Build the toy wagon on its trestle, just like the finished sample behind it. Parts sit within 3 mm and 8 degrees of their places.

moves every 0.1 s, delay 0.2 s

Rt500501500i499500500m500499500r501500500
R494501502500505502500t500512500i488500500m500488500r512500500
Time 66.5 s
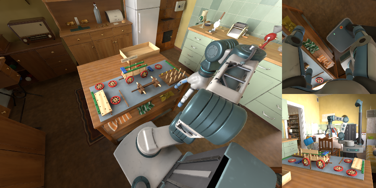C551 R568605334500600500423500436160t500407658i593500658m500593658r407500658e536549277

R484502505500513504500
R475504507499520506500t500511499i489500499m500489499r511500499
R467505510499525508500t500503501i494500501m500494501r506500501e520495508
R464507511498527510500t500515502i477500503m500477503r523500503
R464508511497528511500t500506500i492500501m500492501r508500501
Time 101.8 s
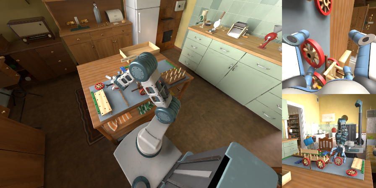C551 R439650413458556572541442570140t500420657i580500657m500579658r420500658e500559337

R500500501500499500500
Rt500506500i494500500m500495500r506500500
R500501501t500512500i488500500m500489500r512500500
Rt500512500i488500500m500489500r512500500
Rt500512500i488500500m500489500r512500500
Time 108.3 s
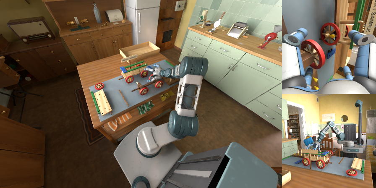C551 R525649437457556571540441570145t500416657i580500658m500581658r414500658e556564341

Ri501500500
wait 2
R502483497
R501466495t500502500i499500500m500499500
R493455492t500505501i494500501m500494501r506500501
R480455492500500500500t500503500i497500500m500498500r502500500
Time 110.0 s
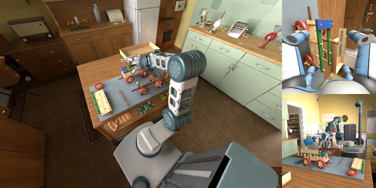C551 R477618427461561569542445572138t500421657i579500658m500578658r421500657e532548325

R437501489500505497500
R437504489503504498500
R437507488505504498500
R437509488506503499500
R437512489507502500500
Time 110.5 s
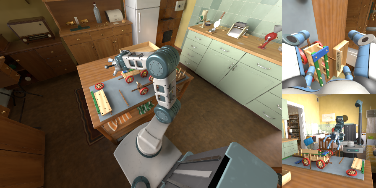C551 R445618421470564571546444569139t500421657i579500658m500579658r421500657e510550332

R439516489509502501500
R442522489511501504500
R445528489513499506500
R452538491514498508500
R460546492514497509500
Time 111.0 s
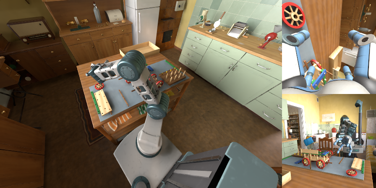C551 R413626416471552581550436559139t500421657i579500658m500579658r421500657e480560334

R471545494512496508500
R481536496510496507500
R491522498
Re502518498
hold
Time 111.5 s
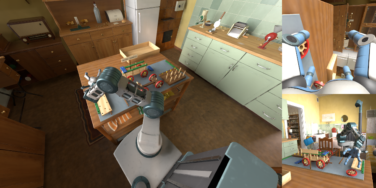C551 R396646412462530587556433548139t500421657i579500658m500579658r421500657e459579333

hold
hold
Re506507499
Re506507499
R501500501e506507499
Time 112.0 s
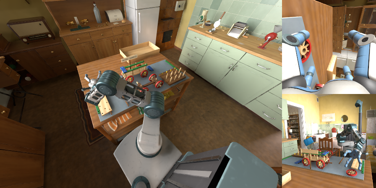C551 R395647412461529587556432548139t500421657i579500658m500579658r421500657e460579333

hold
hold
hold
R500500501
hold
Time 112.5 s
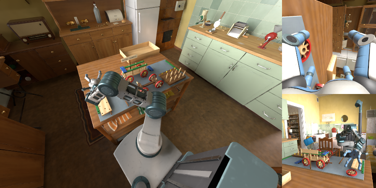C551 R396646413461529587556432548139t500421657i579500658m500579658r421500657e462581333

R499505503
R497513506
R496519508
R496520507
R498518504
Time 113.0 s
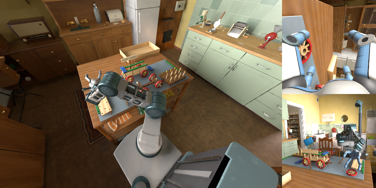C551 R395650414462530587556432548139t500421657i579500658m500579658r421500657e459584335

R499514501
R500509500
hold
Rr499500500
Rt500507500i496500499m500496499r506500500
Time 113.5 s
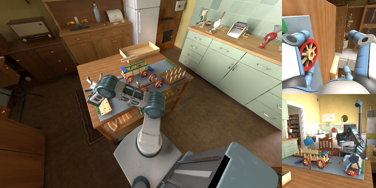C551 R394656416461529588557432547138t500422657i579500658m500579658r422500657e457589336

R500505500t500513500i489500499m500490499r512500500
Rt500513500m500489499r512500500
Rt500500501i488500500m500488500r500500501
Rt500502501i498500501m500499501r503500501
Rt500507501i494500501m500495501r510500501
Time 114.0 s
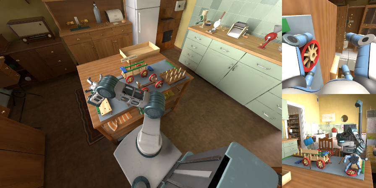C551 R394657416462530587556432548119t500429657i568500657m500568657r427500657e456589336

Rt500513500i490500501m500490501r517500501
Rt500514500i485500500m500485500r520500500
hold
hold
Ri498500500
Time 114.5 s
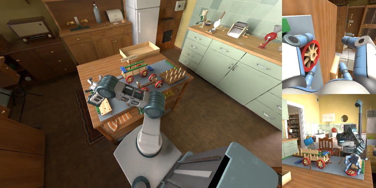C551 R394657416462530587556432548104t500431658i554500658m500554658r428500658e456589336

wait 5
R499501500
hold
hold
R502487498495500498500
R506475497489500494500
R514470494482500491500
R520476491477500487500
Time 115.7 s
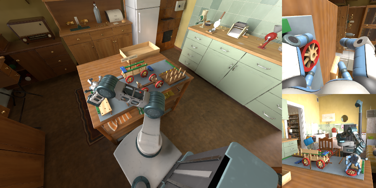C551 R395655415462534586554433551102t500431658i552500658m500552658r428500657e461581336

R526483488475499486500
R530490485474499486500
R532497485473499485500
R532501485473498485500
R531504485473498486500
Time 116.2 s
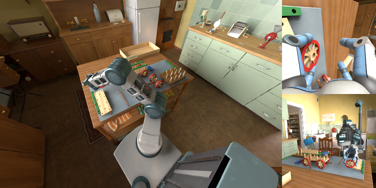C551 R407647408474573564540448576102t500431658i552500658m500552658r428500657e478562339

R531507485473499486500r520501500
R530510486473499486500r520501500
R530512486473498487500r520501500
R530514487473498487500r520501500
R529516487473499487500r520501500e494519530
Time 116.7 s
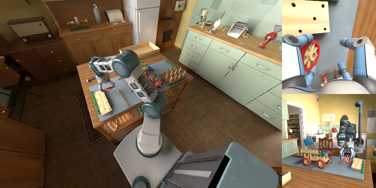C551 R423651399494597522528481594102t500431658i552500658m500552658r429500658e482561347

R525519489474499488500r520502500
R522520492476499490500r520502500
R515519495483499493500r520502500
R509516497491499496500r520502500
R505512498r520502500
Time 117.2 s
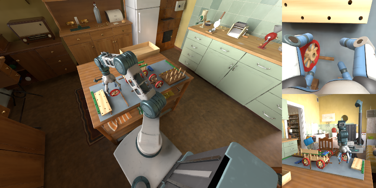C551 R437660392514597479525518595102t500431658i552500658m500552658r429500658e477571362

R502508500r520502500
R500505500r520502500
Rr520502500
Rr520502500
Rr520502500
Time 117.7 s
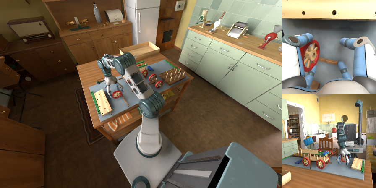C551 R438664391516595474524522594102t500431658i552500658m500552658r428500657e476573364

R500501500500501500500r520502500
Rr520502500
R499501500500500500500r520502500
Rr520502500
Rr520502500
Rt500506500r510501501
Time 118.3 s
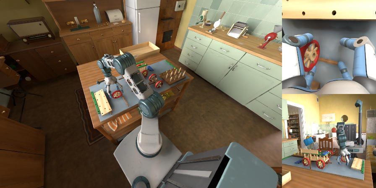C551 R438664391516595473525522594102t500431658i552500658m500552658r428500657e476574364

Rt500499500r501500500
Rt500498500i502500500m500502500r498500500
Rt500496500i505500500m500505500r497500500
Rt500490500i517500500m500517500r491500500
Rt500483500i526500500m500526500r484500500
Rt500490500i522500499r489500500
Rt500500499i517500499m500517499r498500500
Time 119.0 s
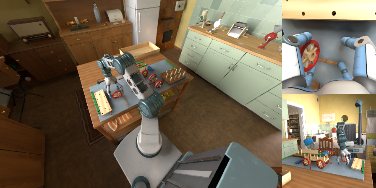C551 R438665391516595473525522594120t500423658i562500658m500562658r421500657e476574364

Rt500506500i511500498m500513498r507500500
Ri508500498m500513497r508500500
Rm500511497r505500500
Ri501500500
Ri498500500m500507498
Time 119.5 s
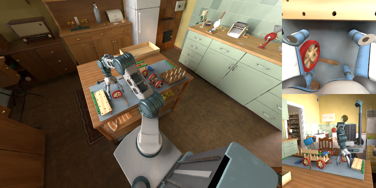C551 R438664391516595474525522594140t500420657i582500657m500579658r419500657e476573364

R501500501501500501500i497500501
R502496500507501504500m500502500
R503491498515502509500m500498501
R504487497520502512500m500494502
R504486497523501513500
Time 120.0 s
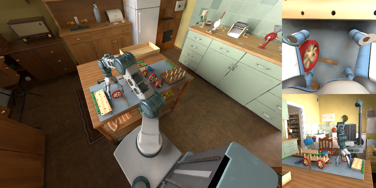C551 R439664391512597480525516596147t500420658i580500657m500586656r420500658e482568358

R503487496524500514500m500496501
R503488494524500514500
R504489493524500514500
R504490493524500514500m500499500
R505490492524500514500e524493469
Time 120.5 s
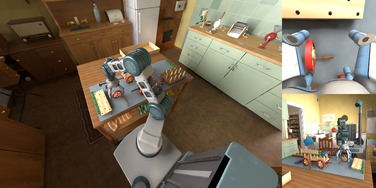C551 R439657390487597522526482595141t500420658i580500658m500581658r420500657e499555339

R505491492524500514500
R505493491524500514500
R505495491523500514500
R504496492520500512500
R503496493515500509500
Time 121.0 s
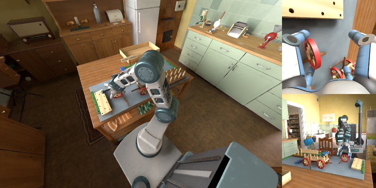C551 R442652387466573560535451580140t500420658i580500658m500580658r420500657e506553325

R501498496509500505500
R500500499
hold
hold
hold
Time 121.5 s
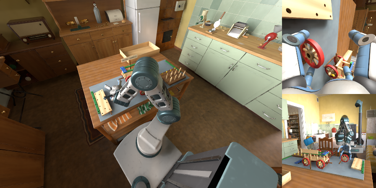C551 R443650385458556572541441570140t500420658i580500658m500580658r420500657e502555321

R500501500500501500500
R500501501500502500500t500506500i494500500m500494500r506500500
R500501500t500512500i488500500m500488500r512500500
R500501500t500512500m500488500r512500500
R500501500t500512500i489500500m500488500r512500500
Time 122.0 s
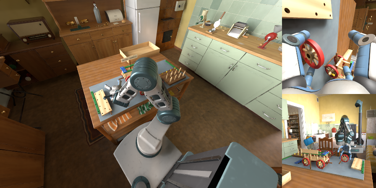C551 R443650385460556572542441569129t500426658i575500658m500575658r425500658e501556321

Rt500498500i489500500m500488500r499500500
Ri488500500m500488500
Ri489500500m500490500
Rt500506500i498500500m500498500r507500501
Rt500512500i495500499m500494499r514500501
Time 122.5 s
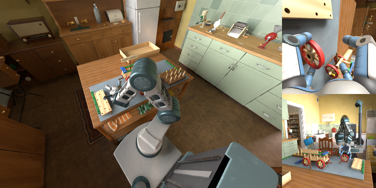C551 R443651385460556572542441569111t500427657i558500658m500557658r426500657e501556321

Rt500515500i490500499m500489499r520500501
Rt500512500
hold
Rm500498499r519500500
hold
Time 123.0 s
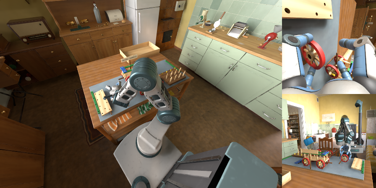C551 R443651385460556572542441569095t500432657i547500657m500546657r428500658e501556321

hold
R505485505
R511470511
R519464517
R522466522
R525468526
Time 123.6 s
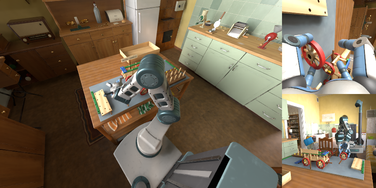C551 R447641389460556572542441569095t500432657i547500657m500546656r428500657e511551321

R528471527499499500500
R529474528
R529477530
R530482531
R532487532
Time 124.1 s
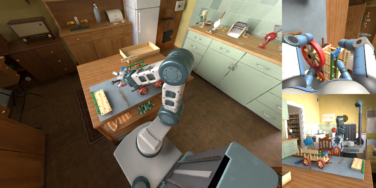C551 R461626404459557572541442570095t500432657i547500657m500546656r428500657e530547319

R533496532
R532507532500499500500
R529520528
R524530523
R517539516
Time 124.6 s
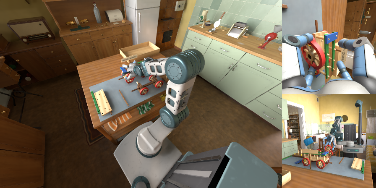C551 R477627420458557571541442570095t500432657i547500657m500546656r428500657e534548323

R511543511e494515529
R506542506
R504536502
R501522500
R500509499
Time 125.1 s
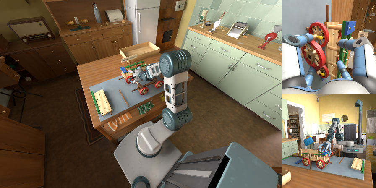C551 R483648426458557571541442570095t500432657i547500657m500546656r428500657e530555338

hold
hold
hold
R501499498499499500500
R503499495
R505500494
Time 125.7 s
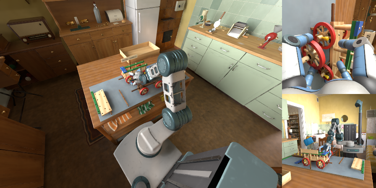C551 R483650425458557571541442570095t500432657i547500657m500546656r428500657e530556339

R505500492
R506500489
R508500487
R508500486
R507500487
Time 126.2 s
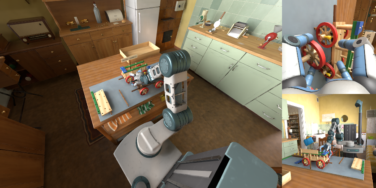C551 R486650421458557570540442571095t500432657i547500657m500546656r428500657e532554336

R505500492
hold
hold
Rt500508501r514501501
Rt500503500r505500500
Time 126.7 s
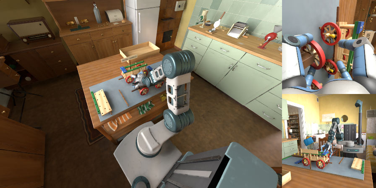C551 R489650417458557570540442571095t500432657i547500657m500546656r428500657e534554333

Rt500499500i501500500m500501500r499500500
Rt500497500i504500500m500504500r497500500
Rt500496500i506500500m500506500r495500500
Rt500484500i528500501m500529502r483500500
Rt500481499i531500500m500532501r480500499
Rt500490500i525500500r490500500
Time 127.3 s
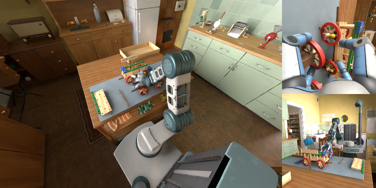C551 R489650417458557570540442571105t500427657i552500657m500551656r423500657e534554333

Rt500503500m500513499r502500500
Ri505500500r509500501
Rt500505500r509500500
Rr505500500
hold
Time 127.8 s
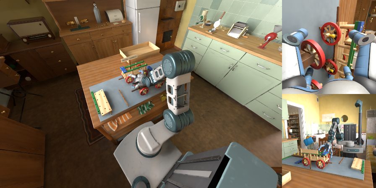C551 R489650417458557570540442571144t500418657i581500658m500581657r415500658e534554333

hold
R501486498
R502471496t500506500i494500500m500493500r505500500
R503459495t500512500i488500500m500487500r511500500
R502455496t500512500r511500500
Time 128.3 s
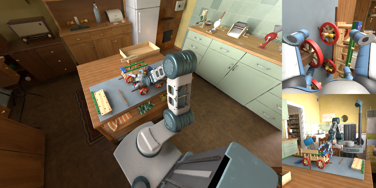C551 R489644416458557570540442571141t500420657i581500658m500580657r419500658e536551328

R501458498t500512500i489500500m500488500r511500500
R500466499t500512500i489500500m500488500r511500500
R500481500t500512500i489500500m500488500r511500500
Rt500512500i489500500m500488500r511500500
Rt500512500i489500500m500488500r511500500
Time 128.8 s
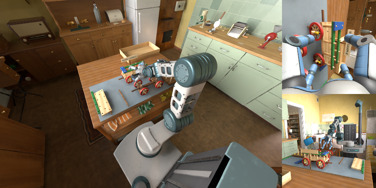C551 R490626415458557570540442571102t500440657i563500658m500561657r436500658e541547315

Rt500512500i488500500m500488500r512500500
Rt500512500i488500500m500488500r512500500
Rt500512500i488500500m500488500r512500500
Rt500512500i487500500m500488500r513500500 B497500495
Rt500512500i487500500m500488500r513500500 B492500485
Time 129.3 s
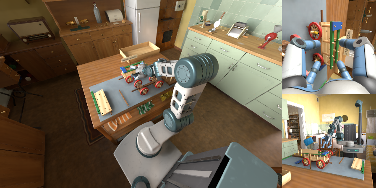C551 R490626415458557570540442571065t500459657i546500658m500544658r453500658e541547315

Rt500512500i487500500m500488500r513500500 B485500472
R501499500500501500500t500505500i487500500m500488500r513500500 B478501460
R502499500t500505500i494500500m500495500r506500500 B471501449
Ri494500500m500495500r506500500 B466502441
Rt500503499i496500498m500496498r505500498 B463502434
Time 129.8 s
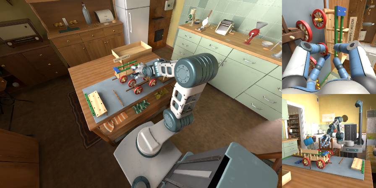C551 R490626415459557571541442571035t500473658i528500658m500527658r471500658e541547315

Rt500501500i497500500m500498500r504500500 B460503429
Ri498500500r502500500 B457503426
R501499499 B456503424
B456503425
B458503427
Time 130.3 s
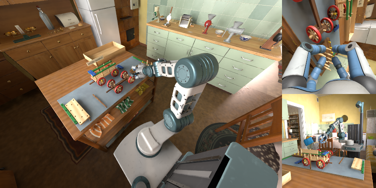C551 R490625415458557571541442571030t500476658i525500658m500525657r475500658e541547315

B461503433
B465502440
B470502449
B475501458
R498501501 B481501469
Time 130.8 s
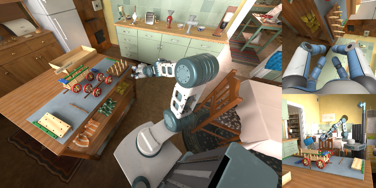C551 R490625415458557571541442571030t500476658i524500658m500525658r475500658e541547315

B489501481
R498500500 B496501491
R498500500 B503501492
B510500483
R500501501 B518500469
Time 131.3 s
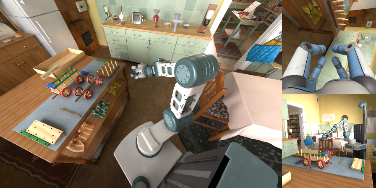C551 R490625415458557571541442571030t500476658i524500658m500525658r475500658e541547315

B524500456
B530499445
R501500501 B535498435
R501500501 B539498429
B542497425
